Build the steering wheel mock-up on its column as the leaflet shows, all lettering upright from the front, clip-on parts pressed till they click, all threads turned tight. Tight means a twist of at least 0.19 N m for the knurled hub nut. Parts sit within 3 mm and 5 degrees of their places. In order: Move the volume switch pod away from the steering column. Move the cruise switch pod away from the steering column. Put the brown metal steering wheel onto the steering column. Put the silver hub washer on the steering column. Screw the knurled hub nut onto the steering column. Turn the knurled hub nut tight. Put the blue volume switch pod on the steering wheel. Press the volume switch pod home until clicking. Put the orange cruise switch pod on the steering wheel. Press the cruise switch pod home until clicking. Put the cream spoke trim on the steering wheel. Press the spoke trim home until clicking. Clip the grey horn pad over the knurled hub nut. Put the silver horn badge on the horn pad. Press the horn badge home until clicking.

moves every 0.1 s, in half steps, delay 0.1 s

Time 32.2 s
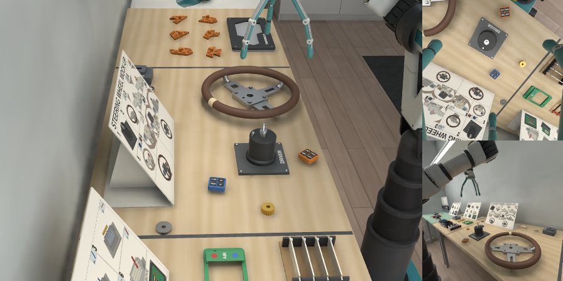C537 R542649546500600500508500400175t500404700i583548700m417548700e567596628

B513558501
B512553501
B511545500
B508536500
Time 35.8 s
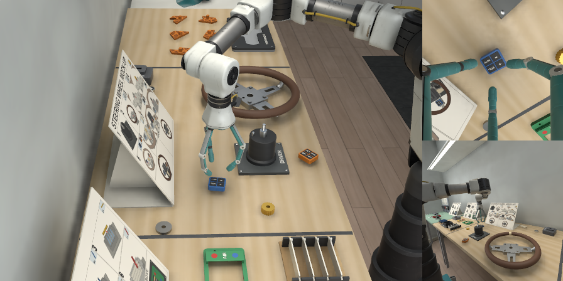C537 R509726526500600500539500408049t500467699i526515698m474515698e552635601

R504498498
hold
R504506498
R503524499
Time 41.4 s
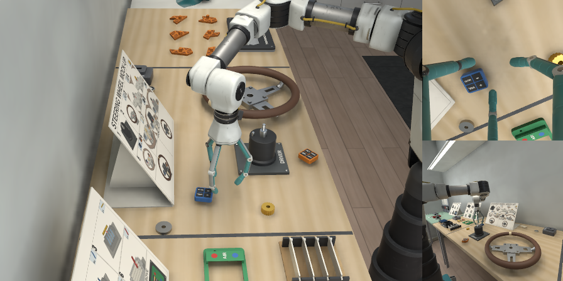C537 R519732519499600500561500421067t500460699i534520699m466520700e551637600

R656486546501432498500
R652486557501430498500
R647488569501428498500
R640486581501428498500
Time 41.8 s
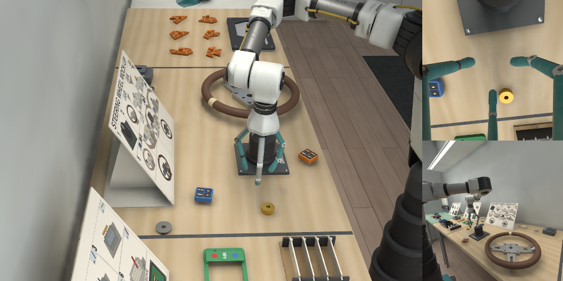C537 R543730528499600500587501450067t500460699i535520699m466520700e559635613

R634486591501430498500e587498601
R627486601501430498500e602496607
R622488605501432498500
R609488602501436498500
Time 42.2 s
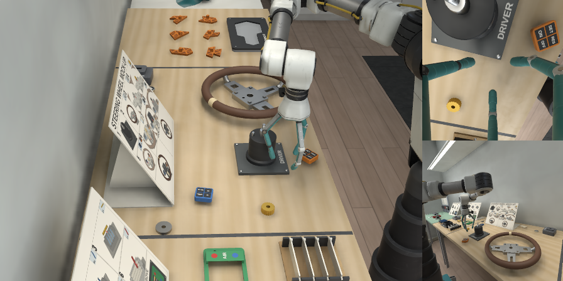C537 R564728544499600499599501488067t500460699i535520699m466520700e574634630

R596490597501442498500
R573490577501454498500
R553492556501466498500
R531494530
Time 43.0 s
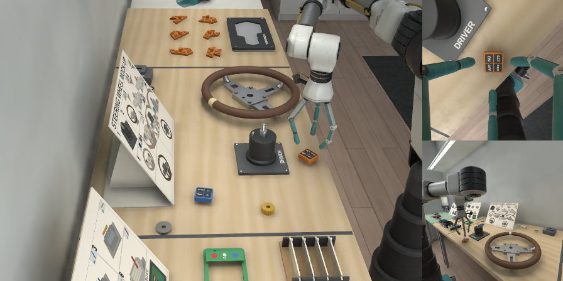C537 R579726561500600499598500520067t500460699i535520699m466520700e597638645

R503516499
R503536499502500501500
R503554502
R503562499
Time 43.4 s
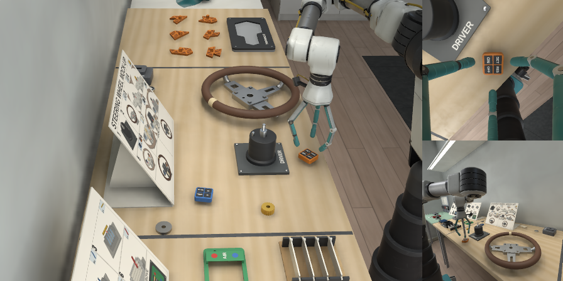C537 R579731561500600500598500520067t500460699i535520699m466520700e596639645

R502558501
R503548499e498512496
R503532499
hold
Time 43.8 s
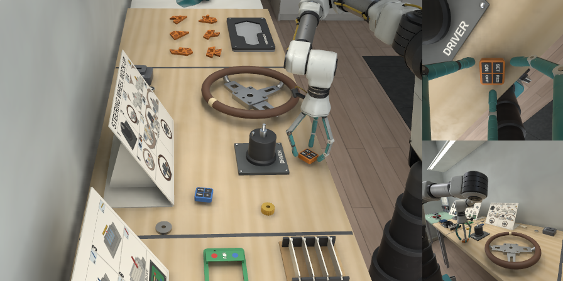C537 R579740561500600500598500520067t500460699i535520699m466520700e594641644

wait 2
R501498498
hold
Rt500505500i495498500m505497500
Rt500511500i490495500m510494500
Rt500512500i490494500m511494500
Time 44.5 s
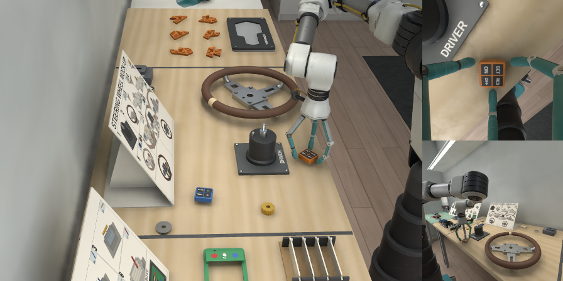C537 R579741561500600500598500520061t500463699i532519699m468519700e594641644

Rt500501500i499499500m502499499
Rt500503499i494496499m506496498
Rt500509497i488493496m512493496
Rt500513497i484491496m516491496
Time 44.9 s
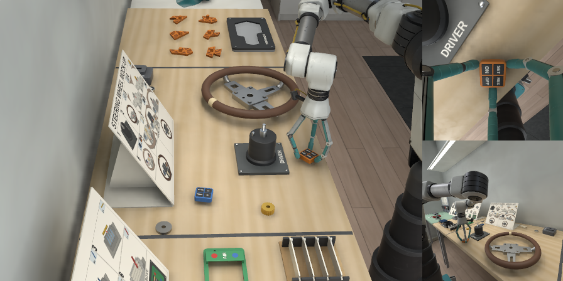C537 R579740561500600500598500520048t500469699i527516699m474515699e594641644

hold
Rt500511498i486491496m514492496
hold
Rt500510498
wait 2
R502478489
R502462473
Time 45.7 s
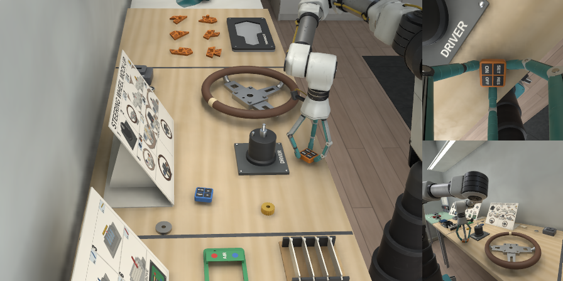C537 R579740561500600500598500520046t500470699i526515699m475515699e594641644

R497460434
R494474395i487489496m510494497
R490488361e333486374
R491494343e331492345
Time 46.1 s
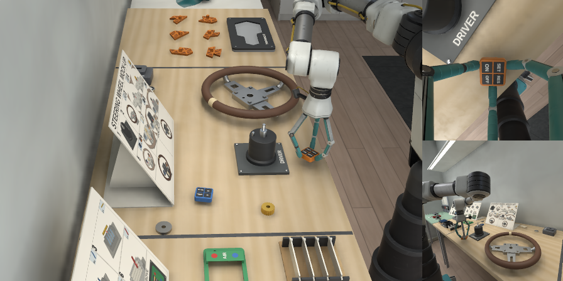C537 R578735551500600500598500520044t500470699i526516699m477513698e576639632

R494496335e348500331
R494498335e375510329
R494504342e401516339
R495510356e426518356
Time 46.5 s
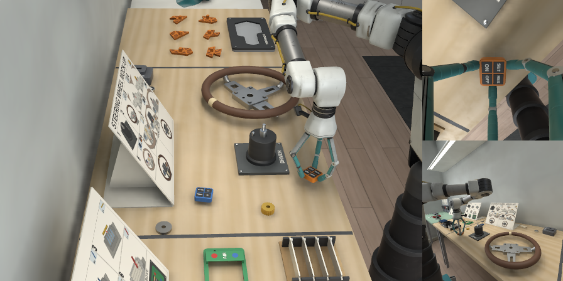C537 R576735525500600501598500520044t500470699i526515699m478513698e552639602

R498522395
R501534438i487488496
R503530471
hold
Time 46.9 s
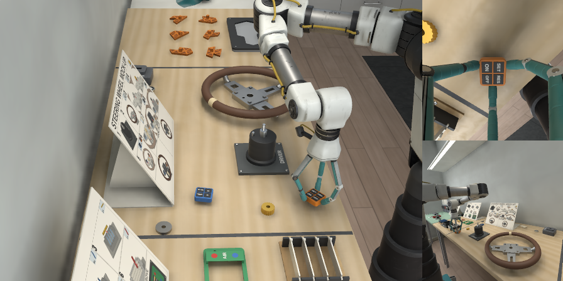C537 R575739508500600501598500520044t500470699i526515699m478513698e546643587

hold
hold
hold
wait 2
R501500498t500511498i487487496m509495498
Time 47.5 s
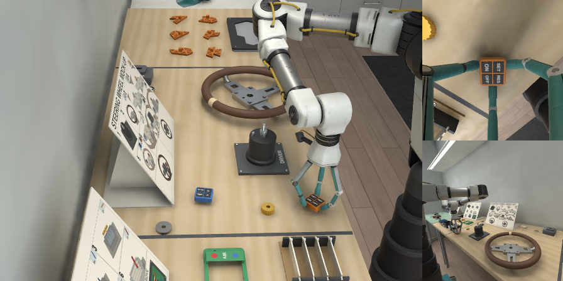C537 R575741508500600500598500520044t500470699i526515699m478513698e545644587

hold
hold
Rt500506499i493494498m504497499
R501498498t500500499i499500500m500499500
Rt500499500i501501500m499500500
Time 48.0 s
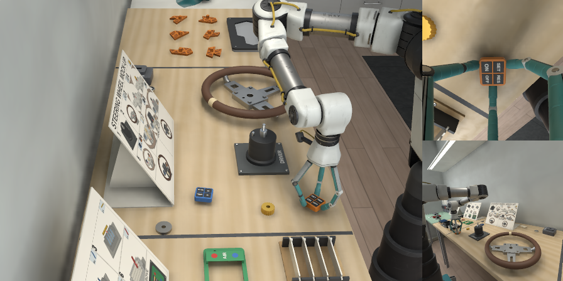C537 R575741508500600500598500520045t500470699i527515699m478513698e545644587

R502492501t500499500i501500500m499501500
R503476511t500498500i502500500m498501500
R503458527500498500500t500498500i502501500m498502500
R507452564500496500500t500491500i507504500m490505500
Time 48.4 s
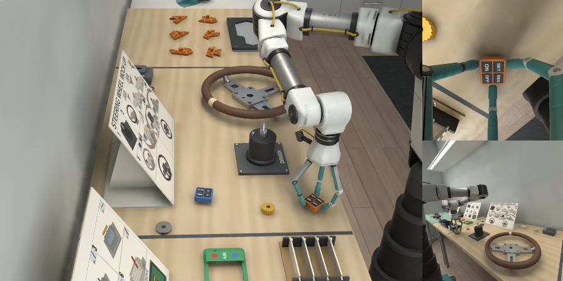C537 R575739509500600500598500520050t500467699i529516699m476514699e546642590

R508456602500492500500t500487500i511507500m486508500
R514466635500490500500t500483501i514509501m483510501e590470665
R518474653500488500500t500483501i515509501m483509501e621476683
R518480661501488498500t500483500i515509500m484509500e651486686
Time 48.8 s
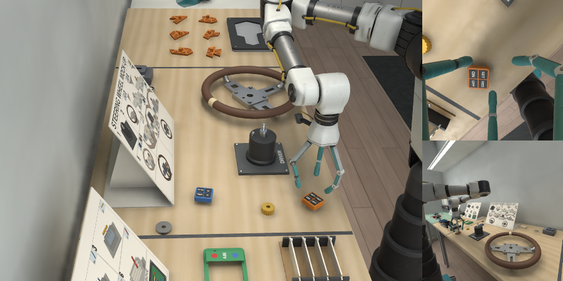C537 R576732525500600499597500524085t500450700i542525700m459524699e558637613

R519482663503486499500t500484500i515509499m485509500e681496683
R514484663503486499500t500484500i515508499m485509500
R510482663502486501500t500484500i514508500m486508500
R504484662503488499500t500491500
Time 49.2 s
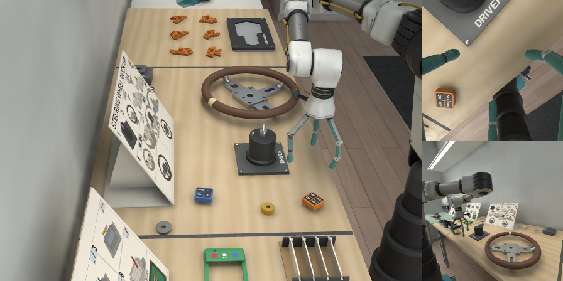C537 R578730553500600500595500532131t500427700i562536699m438536700e590638642

R495482661503488499500t500496500
R482484660503486499500e731548555
R470482660502486501500
R460484657502486501500
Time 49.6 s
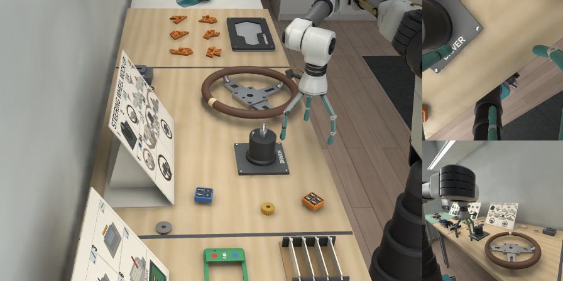C537 R575727583500600500592500539145t500420700i568540700m432539700e627644654

R452482655502486501500
R440482652503486499500
R430482649503486499500e538510499
R423484645502486501500e510504499
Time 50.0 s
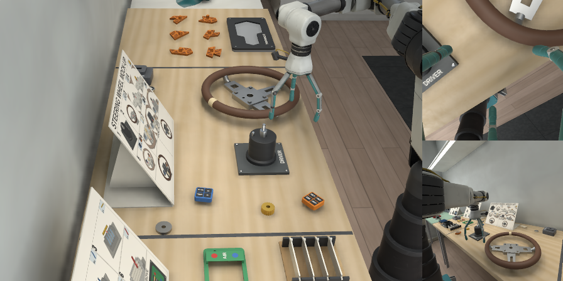C537 R568725605500600500589500545145t500420700i568540700m432539700e641647654

R416482641502486501500e488502500
R415482640502486501500
R413482639502488501500
R417488632502488501500
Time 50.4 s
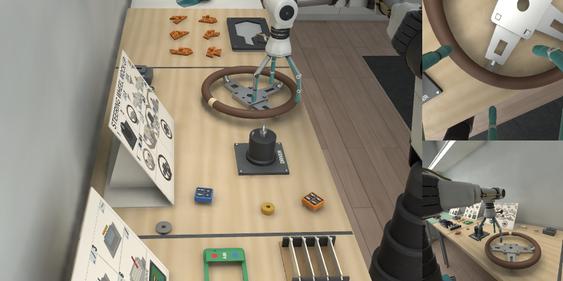C537 R554722628501600499585500552145t500420700i568540700m432539700e638647654

R426496621503490502500
R446514589503492502500
R469528554
R486528524
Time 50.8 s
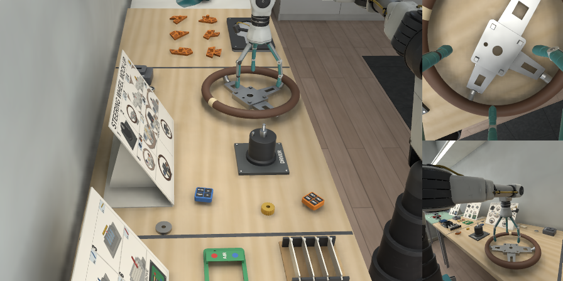C537 R542723647501600499582500557145t500420700i568540700m432539700e630644654

hold
hold
hold
hold
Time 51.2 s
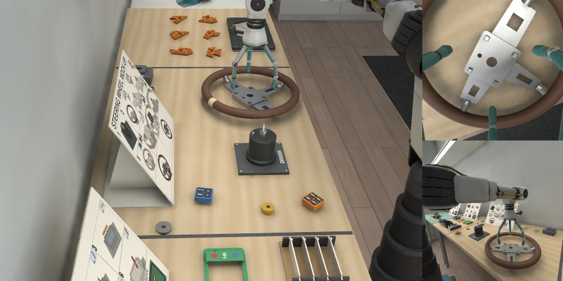C537 R541726649501600500582499557145t500420700i568540700m432539700e630644654

hold
hold
R502496497
R502494497
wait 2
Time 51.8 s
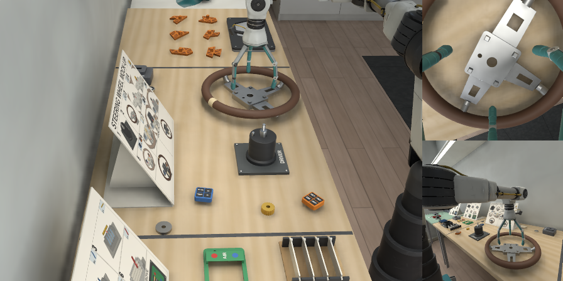C537 R541726649500600500582499557145t500420700i568540700m432539700e630644654

hold
R504514498
R504530500
R506548501
R504554500
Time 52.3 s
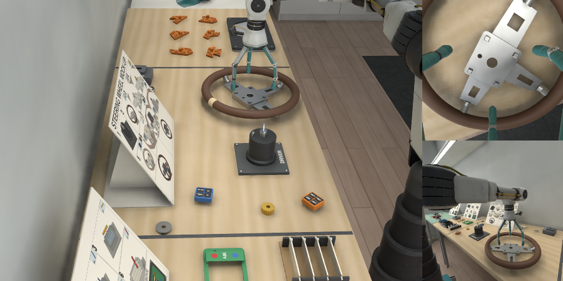C537 R541729649500600500582499557145t500420700i568540700m432539700e629644654

R503554499
R503552499
R503544499499500502500
R504536498
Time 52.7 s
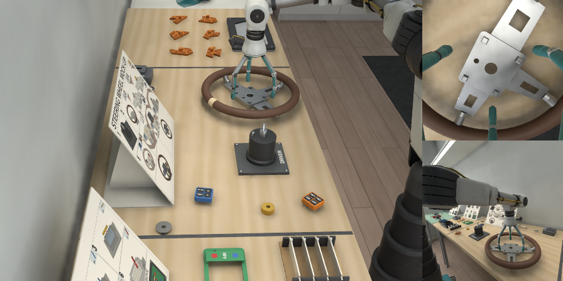C537 R541738650501600500582499557145t500420700i568540700m432539700e628644654

R504522498
hold
hold
hold
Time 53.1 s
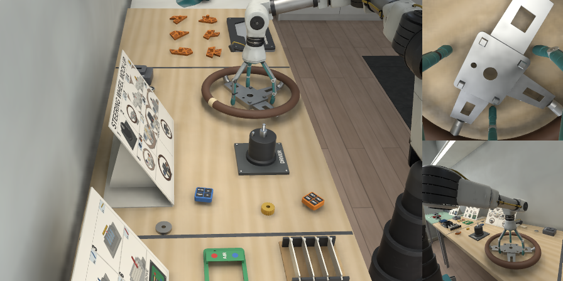C537 R541742650500600500582500557145t500420700i568540700m432539700e627645654

hold
Rt500505500i496498500m505497500
Rt500510500i491495500m510494500
Rt500511500i490494500m510494500
Rt500511500i490494500m510494500
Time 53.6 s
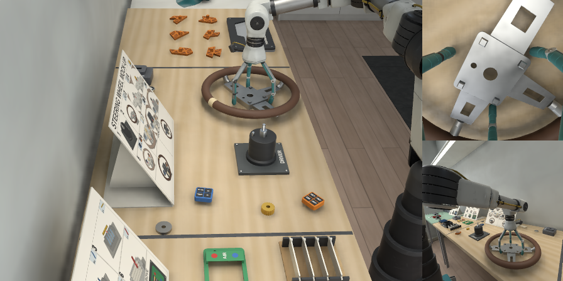C537 R541742650500600500582500557125t500430700i560535700m441534700e628645654

Rt500511500i490494500m510494500
Rt500511500i501500500m501500500
Rt500511500i501501500m499501500
Rt500502500i493497501m508496501
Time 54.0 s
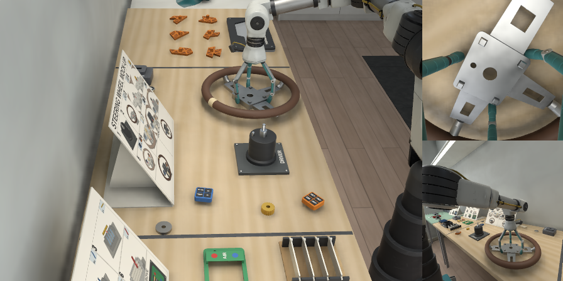C537 R541742650500600500582500557113t500444700i558533700m443532699e628645654

Rt500513499i474486499m526485499
Rt500529496i455474494m546474493
Rt500539492i444469488m557469487
Rt500538493i445471489
Ri444471488
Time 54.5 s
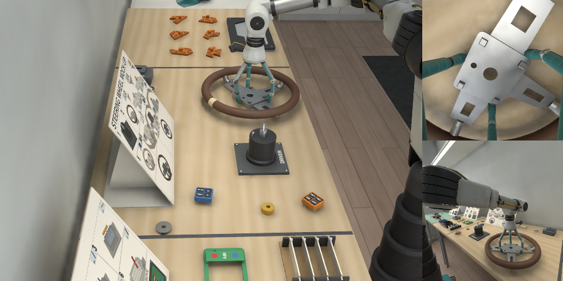C537 R541742649500600500582500557106t500448699i556531700m445530699e627645654

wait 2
R504478489
R506460478
R506438462
R507418448501502503500
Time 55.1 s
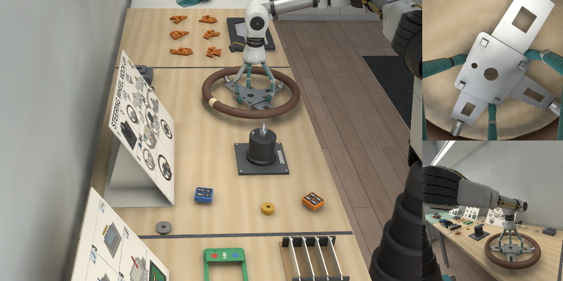C537 R542741648500600500582500557106t500448699i555531700m445531700e629645654

R509414436502506501500
R514406427500508500500
R516412417500512500500e503502499
R519420407500516500500e499502497
